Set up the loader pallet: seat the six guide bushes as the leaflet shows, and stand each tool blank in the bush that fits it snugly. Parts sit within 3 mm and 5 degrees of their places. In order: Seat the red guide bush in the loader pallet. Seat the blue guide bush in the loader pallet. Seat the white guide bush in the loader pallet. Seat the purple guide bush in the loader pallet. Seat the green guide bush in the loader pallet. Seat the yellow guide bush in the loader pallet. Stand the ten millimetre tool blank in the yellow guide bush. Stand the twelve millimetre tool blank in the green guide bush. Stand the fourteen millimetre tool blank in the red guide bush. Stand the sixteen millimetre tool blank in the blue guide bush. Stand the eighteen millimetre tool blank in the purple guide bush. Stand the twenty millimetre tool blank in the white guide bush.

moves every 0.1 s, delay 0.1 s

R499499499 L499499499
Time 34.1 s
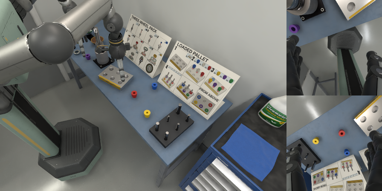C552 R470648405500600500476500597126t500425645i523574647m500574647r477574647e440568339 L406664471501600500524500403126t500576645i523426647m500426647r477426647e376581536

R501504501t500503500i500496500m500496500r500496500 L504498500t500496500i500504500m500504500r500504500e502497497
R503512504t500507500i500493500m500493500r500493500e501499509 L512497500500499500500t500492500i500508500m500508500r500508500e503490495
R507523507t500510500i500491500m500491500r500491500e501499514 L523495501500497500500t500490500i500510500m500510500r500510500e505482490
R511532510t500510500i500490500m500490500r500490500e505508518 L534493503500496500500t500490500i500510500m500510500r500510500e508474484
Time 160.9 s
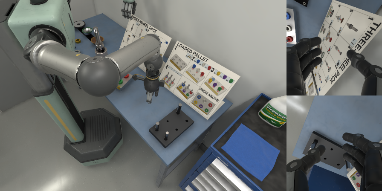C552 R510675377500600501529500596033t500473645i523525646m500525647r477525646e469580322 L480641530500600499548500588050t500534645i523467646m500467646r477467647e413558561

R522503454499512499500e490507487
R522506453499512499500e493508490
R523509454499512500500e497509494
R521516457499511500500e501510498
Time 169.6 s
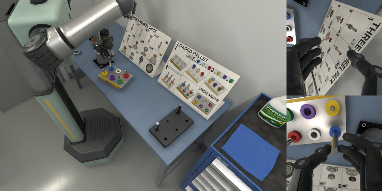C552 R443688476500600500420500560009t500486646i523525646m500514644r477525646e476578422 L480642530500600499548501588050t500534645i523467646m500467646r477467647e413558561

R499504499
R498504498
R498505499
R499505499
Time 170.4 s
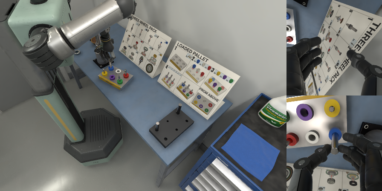C552 R443693476500600500420500560009t500486646i523525646m500514644r477525646e477582423 L480642530500600499548501588050t500534645i523467646m500467646r477467647e413558561

R499504499
R499504499
R499504499
R499504499
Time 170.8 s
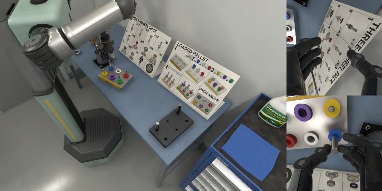C552 R443696476500600500420500560009t500486646i523525646m500514644r477525646e477584424 L480642530500600499548501588050t500534645i523467646m500467646r477467647e413558561

R499504499
R499505499
R499504500
R498502500
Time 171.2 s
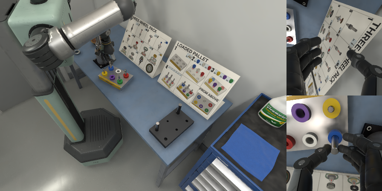C552 R443698477500600500420500560009t500486646i523525646m500514644r477525646e477585425 L480642530500600499548501588050t500534645i523467646m500467646r477467647e413558561

hold
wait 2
Rt500483499m500509499
Rt500486497m500508498
Rt500488496m500508498
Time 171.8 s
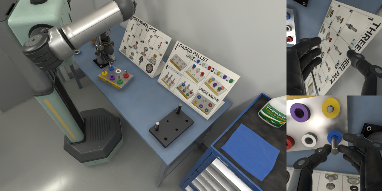C552 R442698477500600500420500560012t500485645i523525646m500514643r477525646e477586425 L480642530500600499548501588050t500534645i523467646m500467646r477467647e413558561

Rt500488499m500510501
Rt500496501m500505503
Rt500500502m500501503
R500500498m500499503
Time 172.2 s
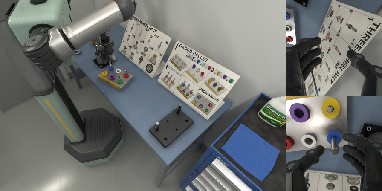C552 R442699477500600500420500560037t500471643i523525646m500525643r477525646e477586425 L480642530500600499548501588050t500534645i523467646m500467646r477467647e413558561

Rt500503501
R499499499
hold
hold
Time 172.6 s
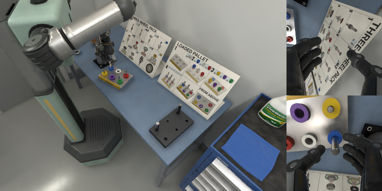C552 R442699477500600500420500560033t500473645i523525646m500525646r477525646e477586425 L480642530500600499548501588050t500534645i523467646m500467646r477467647e413558561

hold
R500492499
R500482498m500500501
R502473495500501500500
R505467489
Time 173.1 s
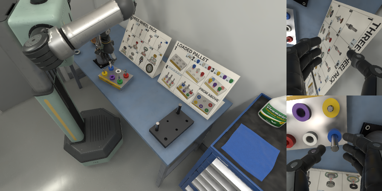C552 R442695477500600500420500560033t500474645i523525646m500525646r477525646e477584424 L480642530500600499548501588050t500534645i523467646m500467646r477467647e413558561

R511467479500502500500e507475473
R518472468500503500500
R523478461500503500500
R526483455500504500500
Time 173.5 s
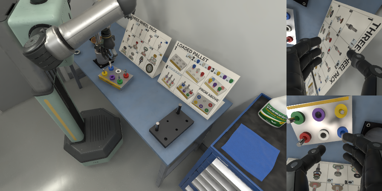C552 R447682468500600501422500563033t500474645i523525646m500525647r477525646e480574412 L480642530500600499548501588050t500534645i523467646m500467646r477467647e413558561

R527489453499504500500
R527493454499504500500e508492449
R527495454499504500500e504492448
R527496454500504500500
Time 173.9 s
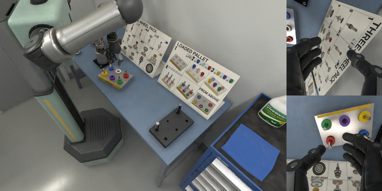C552 R460676448500600500426500567033t500474645i523525646m500525647r477525646e485569388 L480642530500600499548501588050t500534645i523467646m500467646r477467647e413558561

R527497453500505500500
R527497454500505500500
R528498453499504500500
R527499454499504500500e488502452
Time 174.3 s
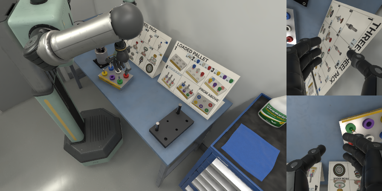C552 R472675428500600501431499572033t500474645i523525646m500525647r477525646e485569363 L480642530500600499548501588050t500534645i523467646m500467646r477467647e413558561

R527499454500505500500e484501453
R527498454500505499500e483505455
R527498454499505499500
R527499454499505500500
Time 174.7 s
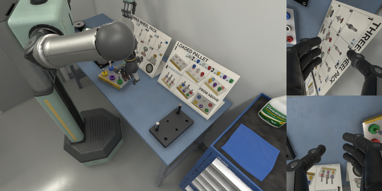C552 R484674407500600501436499577033t500474645i523525646m500525647r477525646e478570340 L480641530500600499548501588050t500534645i523467646m500467646r477467647e413558561

R528499454500504500500
R528500454500504499500e481508470
R527502454499504499500e483507476
R527503454499504499500e486509481
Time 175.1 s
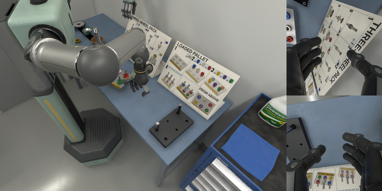C552 R497675387500600501442499581033t500474645i523525646m500525647r477525646e469575324 L480641530500600499548501588050t500534645i523467646m500467646r477467647e413558561

R527506455499504500500e488510482
R528509455500504500500e492510488
R525516459500504499500e496512492
R522522463499503499500e499520492
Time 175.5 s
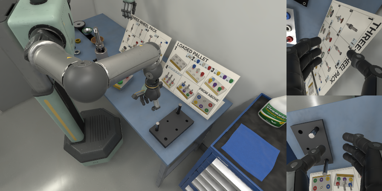C552 R509677367499600501446499584033t500474645i523525646m500525647r477525646e463579316 L480641530500600499548500588050t500534645i523467646m500467646r477467647e413558561

R515526474499502499500e504525496
R509529484499502499500e505523498
R503527494e506518501
R500524499500501499500e506515503
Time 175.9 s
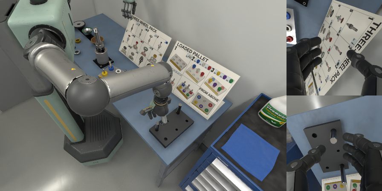C552 R517689354500600500450500586033t500474645i523525646m500525647r477525646e463589313 L480641530500600499548500588050t500534645i523467646m500467646r477467647e413558561

R499521501e505515502
R499516501e505512503
R499508500e503505502
hold
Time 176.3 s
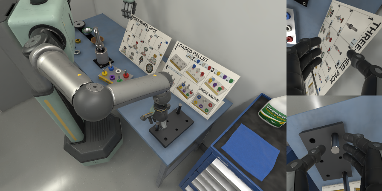C552 R517699354500600500451500587033t500474645i523525646m500525647r477525646e464595313 L480641530500600499548500588050t500534645i523467646m500467646r477467647e413558561

hold
hold
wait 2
R498499501
hold
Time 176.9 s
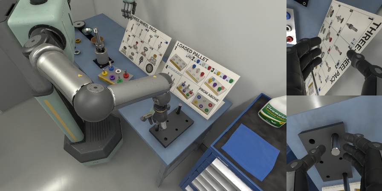C552 R517699354500600500451500587033t500474645i523525646m500525647r477525646e464595313 L480641530500600499548500588050t500534645i523467646m500467646r477467647e413558561

hold
R499499501
hold
Rt500509500m500492500
Rt500511500m500482494
Rt500510500m500482494
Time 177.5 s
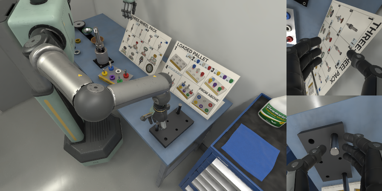C552 R517699354500600500451500587025t500477645i523525646m500521647r477525646e464595313 L480641530500600499548500588050t500534645i523467646m500467646r477467647e413558561

Rm500483493
Rt500507499m500483492
Rt500511498
Rt500516496
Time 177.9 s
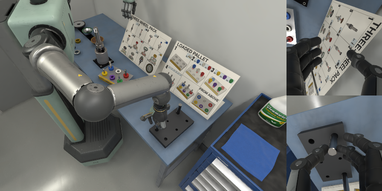C552 R517699354500600500451500587012t500481646i523525646m500511644r477525646e464595313 L480641530500600499548500588050t500534645i523467646m500467646r477467647e413558561

Rt500519494
Rt500522492
Rt500523490
hold
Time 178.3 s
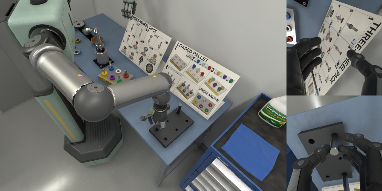C552 R517699354500600500451500587011t500485646i523525646m500515645r477525646e464595313 L480641530500600499548500588050t500534645i523467646m500467646r477467647e413558561

hold
R499491500
R499483500
R498474502500499500500
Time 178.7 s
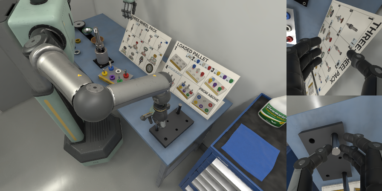C552 R517697354500600500451500587011t500488645i523525646m500517645r477525646e464595313 L480642530500600499548500588050t500534645i523467646m500467646r477467647e413558561

R495467505500498500500
R489464515500496500500
R481466526500494500500
R476471536500493500500
